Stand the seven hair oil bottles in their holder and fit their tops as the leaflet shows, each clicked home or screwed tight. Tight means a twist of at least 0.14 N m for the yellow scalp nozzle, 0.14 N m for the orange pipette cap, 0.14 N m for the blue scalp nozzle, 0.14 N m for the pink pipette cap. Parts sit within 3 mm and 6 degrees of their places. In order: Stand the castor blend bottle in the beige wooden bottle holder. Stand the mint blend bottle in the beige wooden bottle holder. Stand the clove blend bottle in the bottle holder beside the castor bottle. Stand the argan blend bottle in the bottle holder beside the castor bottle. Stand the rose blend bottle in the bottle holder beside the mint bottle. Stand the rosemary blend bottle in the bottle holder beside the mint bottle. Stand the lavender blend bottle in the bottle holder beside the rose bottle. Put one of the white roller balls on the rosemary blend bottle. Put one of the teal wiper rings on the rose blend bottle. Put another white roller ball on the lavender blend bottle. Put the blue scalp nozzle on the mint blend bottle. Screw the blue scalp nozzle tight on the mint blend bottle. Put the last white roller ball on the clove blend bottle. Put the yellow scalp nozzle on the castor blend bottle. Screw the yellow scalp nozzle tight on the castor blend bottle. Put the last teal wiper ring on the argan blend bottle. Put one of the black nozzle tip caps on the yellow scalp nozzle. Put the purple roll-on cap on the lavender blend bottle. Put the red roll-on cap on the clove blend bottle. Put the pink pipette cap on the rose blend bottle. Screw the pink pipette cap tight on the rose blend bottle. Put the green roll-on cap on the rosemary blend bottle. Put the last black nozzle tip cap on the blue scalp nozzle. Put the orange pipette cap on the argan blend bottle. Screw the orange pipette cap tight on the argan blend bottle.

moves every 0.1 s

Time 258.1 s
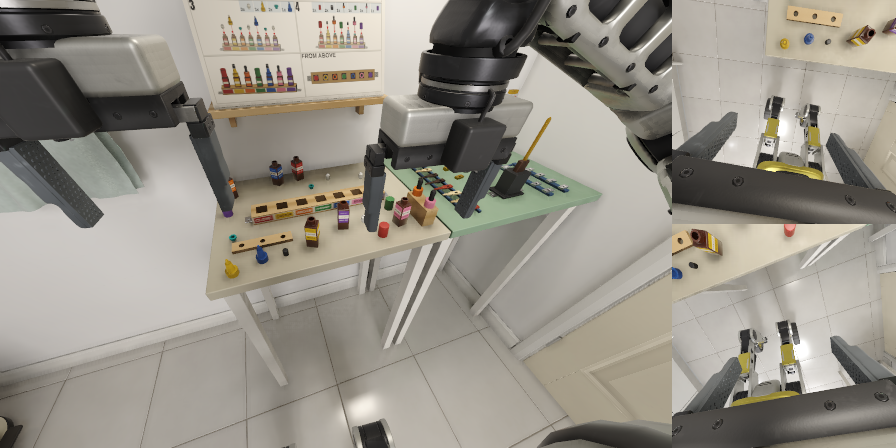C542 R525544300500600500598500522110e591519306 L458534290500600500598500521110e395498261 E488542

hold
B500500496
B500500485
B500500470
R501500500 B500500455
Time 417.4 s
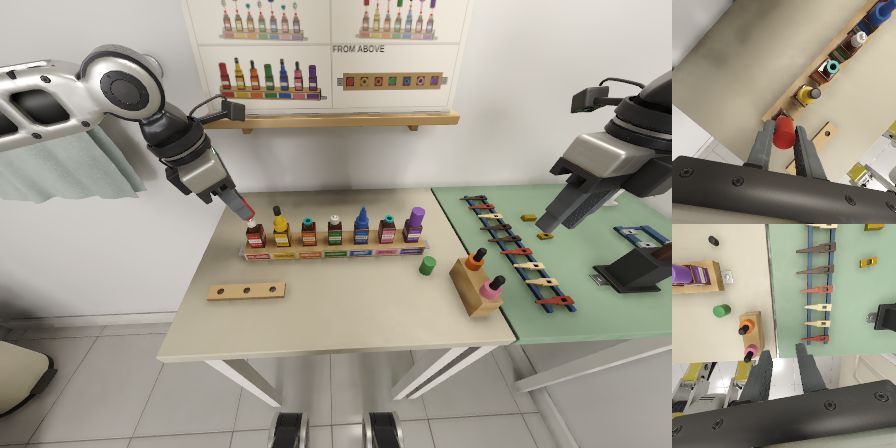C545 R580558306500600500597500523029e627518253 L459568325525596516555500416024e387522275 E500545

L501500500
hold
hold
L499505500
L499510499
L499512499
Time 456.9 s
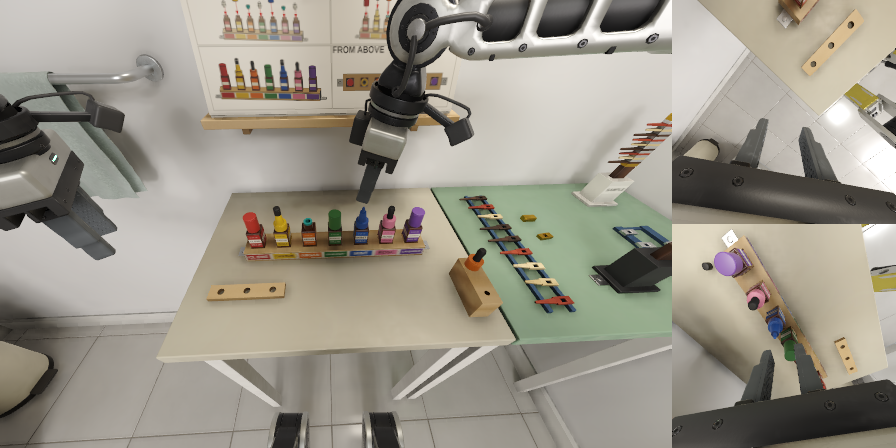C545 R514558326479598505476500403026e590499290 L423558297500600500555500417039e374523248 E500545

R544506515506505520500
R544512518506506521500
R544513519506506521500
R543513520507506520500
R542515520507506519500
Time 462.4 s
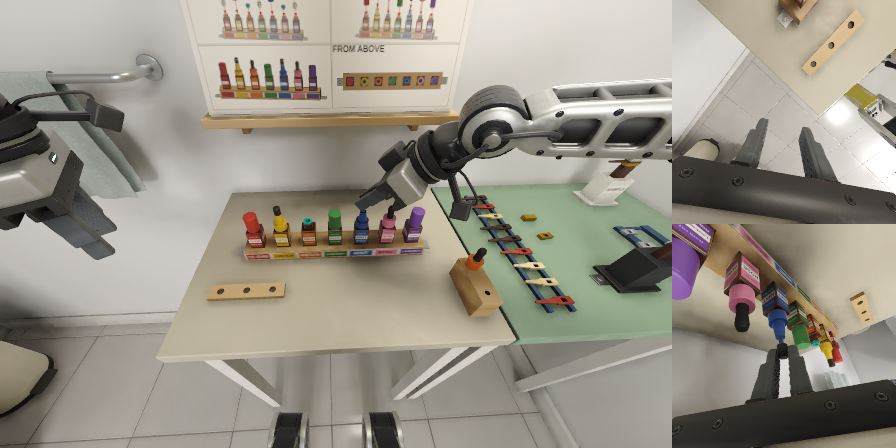C545 R512567329443577528456500410012e608513283 L423558297500600500555500417039e374523248 E500545

R500511500
R500510500
R501509499500501500500
hold
hold
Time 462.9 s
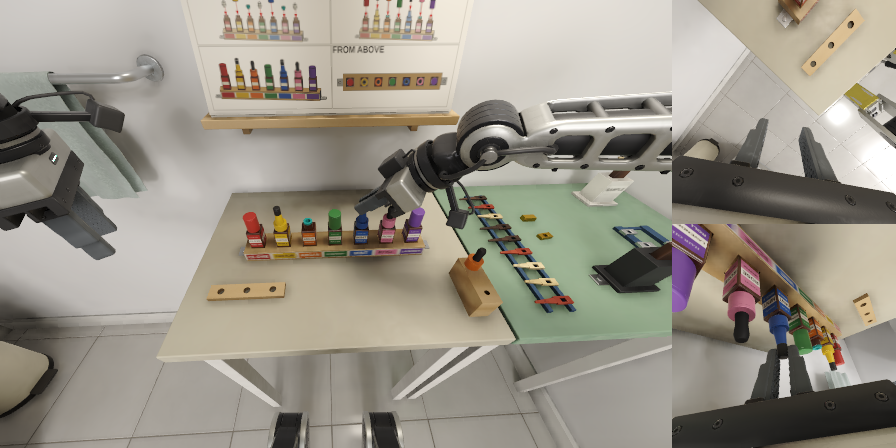C545 R512569329442575530455501411012e609515283 L423558297500600500555500417039e374523248 E500545

hold
R501505500498500498515
R501502500498500498514
R499498501
R500496499500499500512
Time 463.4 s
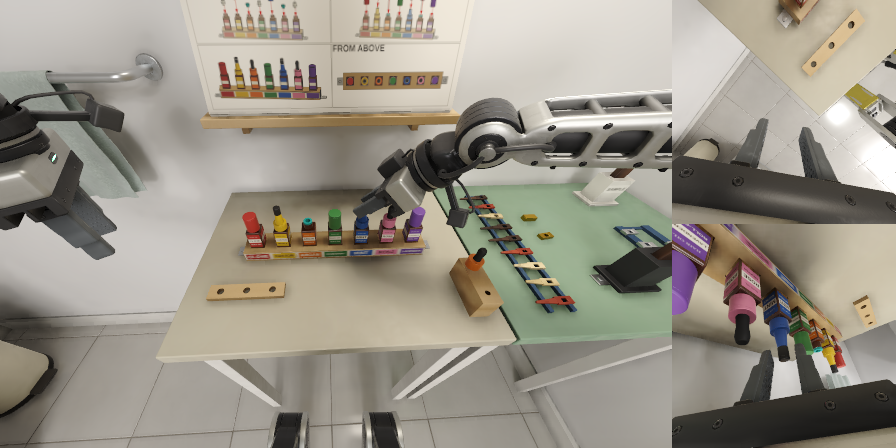C545 R512569329443577529455500411027e608514283 L423558297500600500555500417039e374523248 E500545

R505490497500498500500
R512484494499496498500
R526487487498485491500e512504488
R538494481496472485500e512508489
R545501477496464481500e508504492
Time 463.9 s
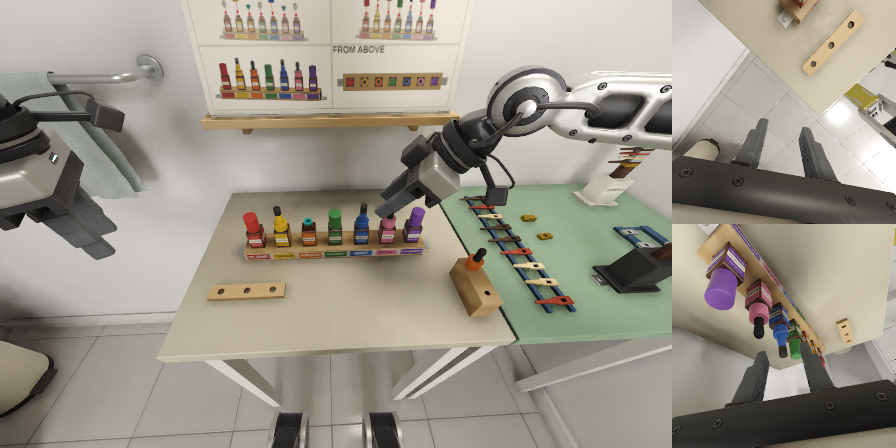C545 R522564324448584513477501403039e613516278 L423558297500600500555500417039e374523248 E500545

R548505476498461479500e505500494
R550507476501461479500e504496493
R551508478504461479500
R551510481507462480500
R548512483509464482500
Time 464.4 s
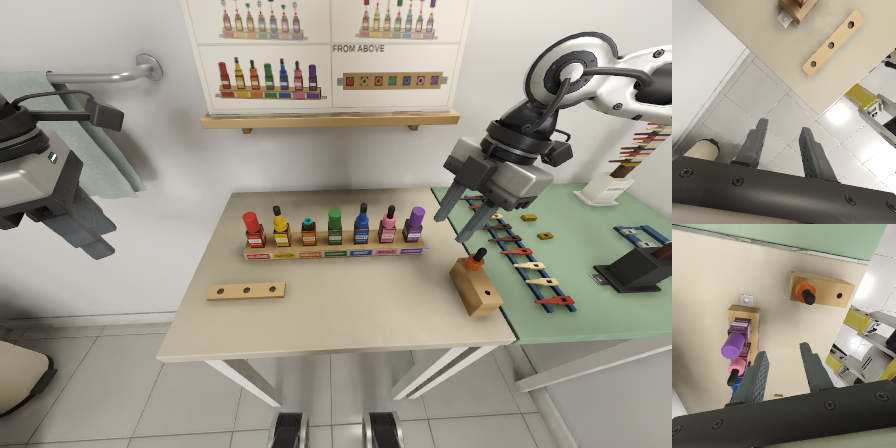C545 R550567312483598492548501413039e617515273 L423558297500600500555500417039e374523248 E500545

R539512487508471486500
R527510491507479490500
R514506496504488494500
R505502499
hold
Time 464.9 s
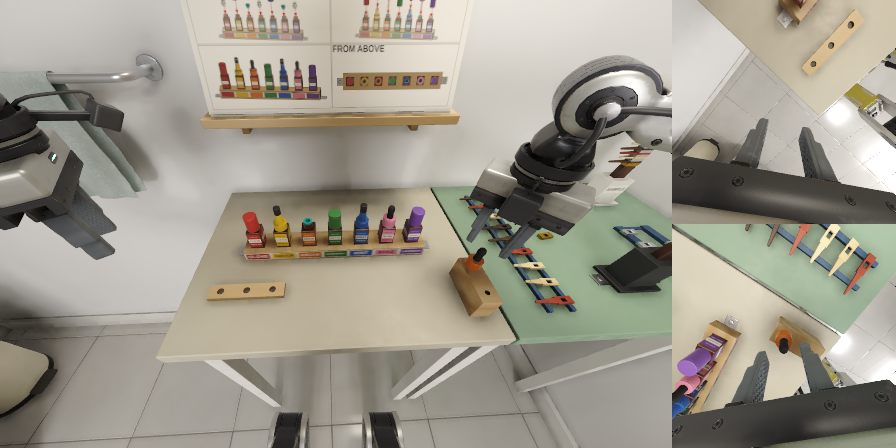C545 R562571308500600500575500434039e622518266 L423558297500600500555500417039e374523248 E500545

hold
R500508500
R500516500
R500520500
R500522500
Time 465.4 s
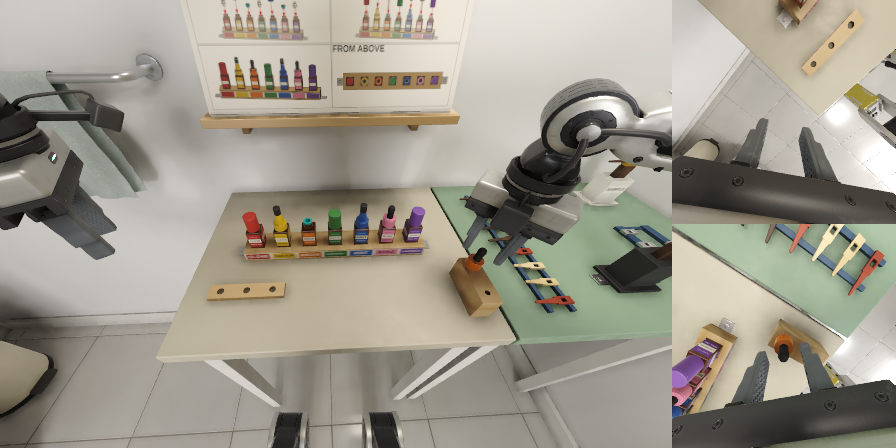C545 R562577308500600500575500433039e622520267 L423558297500600500555500417039e374523248 E500545

R500521500
R500517500e500502501
R499509500
hold
R500500500
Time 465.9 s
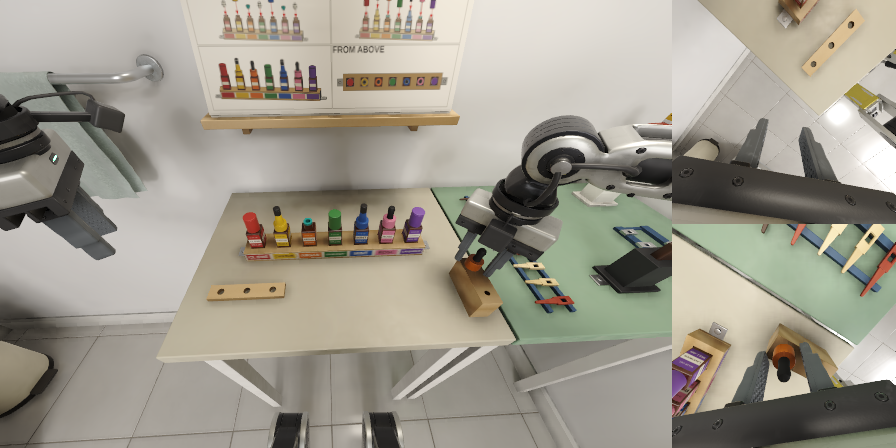C545 R562584308500600500575500434039e622522267 L423558297500600500555500417039e374523248 E500545

R500500500500500500461
hold
R500500500
hold
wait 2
R500489500
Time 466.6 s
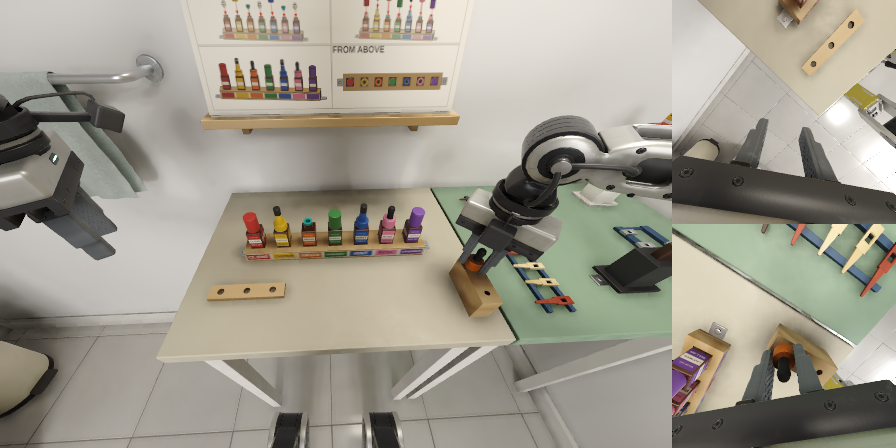C545 R562584308500600500575500434024e622522267 L423558297500600500555500417039e374523248 E500545

R500478500
R500471500
R497469500
R483470499500498500500
R468473498501495500500
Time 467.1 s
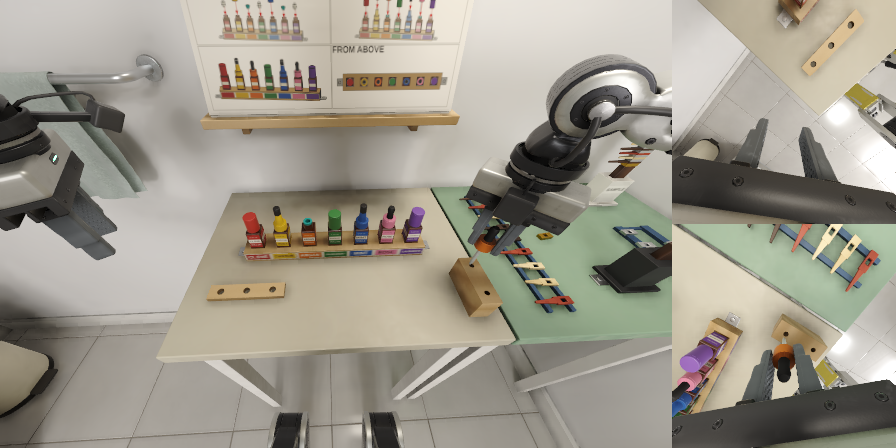C545 R559569308500600500575500434024e620517269 L423558297500600500555500417039e374523248 E500545

R459476497501493499500e476477527
R456478498500492499500e471476529
R453483502500490500500e468481530
R451489506500487501500e463486531
R451495510499483501500e460490530
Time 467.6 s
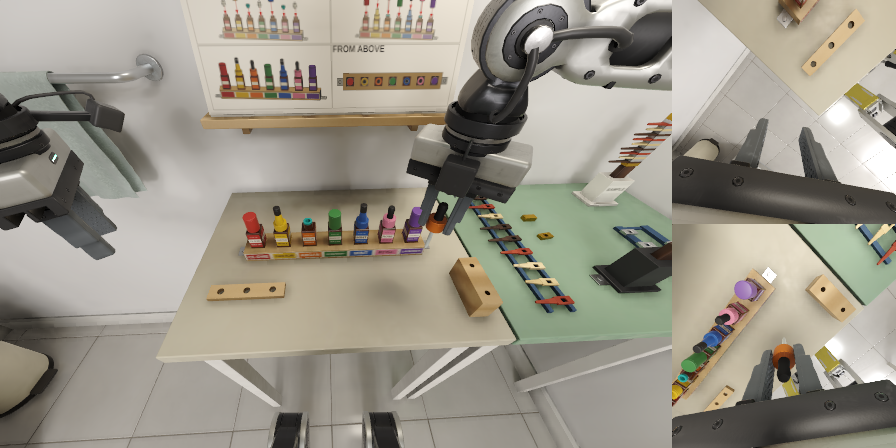C545 R534559308501600501586500449024e603506285 L423558297500600500555500417039e374523248 E500545

R451499512499481501500
R451500514499482501500
R452500516500484501500
R454503519500486501500
R455504523501488501500
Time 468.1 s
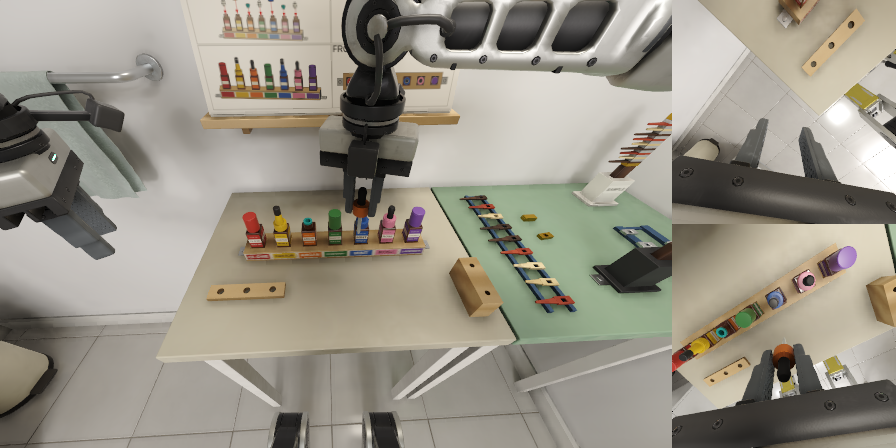C545 R507559315500600499598500479024e578505299 L423558297500600500555500417039e374523248 E500545

R456504525501490500500e454504512
R459505524501491500500e454503508
R467504520501493500500
R477503514501495501500
R489501508
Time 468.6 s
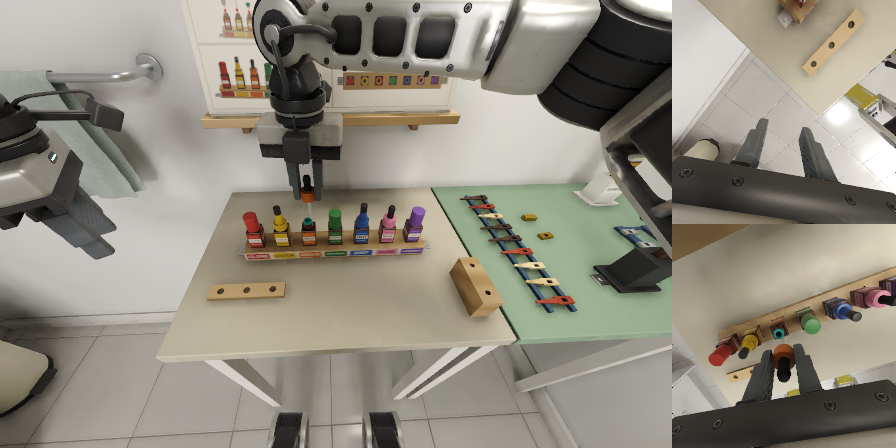C545 R487561326500600499600500495024e556507302 L423558297500600500555500417039e374523248 E500545

hold
R501500501501500500500
hold
R500501500
R500507500
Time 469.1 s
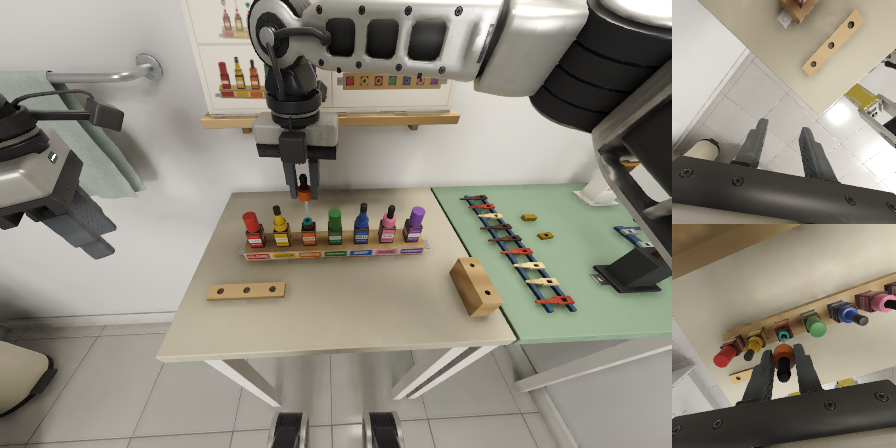C545 R486561327500600500600500495024e555508302 L423558297500600500555500417039e374523248 E500545

R500514500
R500519500
R500522500
R500521500
R500518500
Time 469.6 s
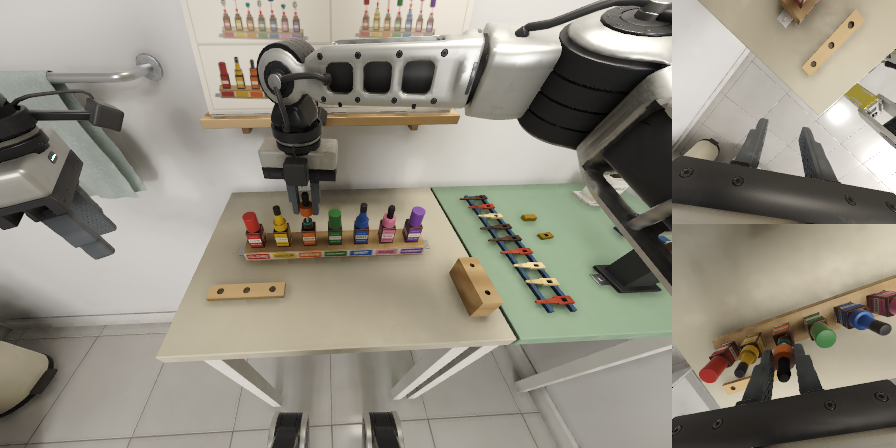C545 R486571327500600500600500495024e555512304 L423558297500600500555500417039e374523248 E500545

R500513500
R500508500500496500500
R500505499500477500500
R500503499500458500500
R501502500500449499500
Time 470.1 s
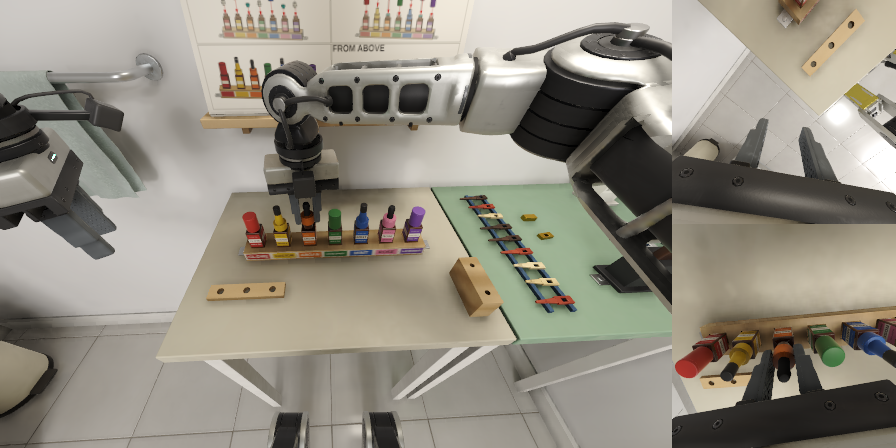C545 R486576326500600500596500529024e556516305 L423558297500600500555500417039e374523248 E500545

R500502501500447499500
R500502501500447500500
R500502500500451500500e502502500
R501504500501469500500
R500505500
